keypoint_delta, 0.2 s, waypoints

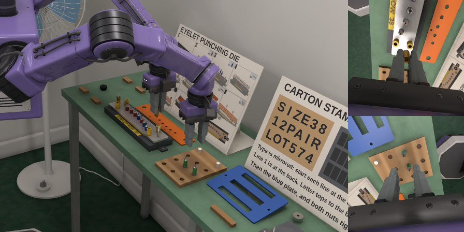R 119 775 1256, 0 100 0, -90 0 -44, 30. L 6 781 1440, -1 100 0, 82 0 58, 13. Base. Camera 902, 4 49 87, 100 -8 0

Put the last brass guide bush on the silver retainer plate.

R500500501501500498500499499 L509500473496500496505500502 B500500500
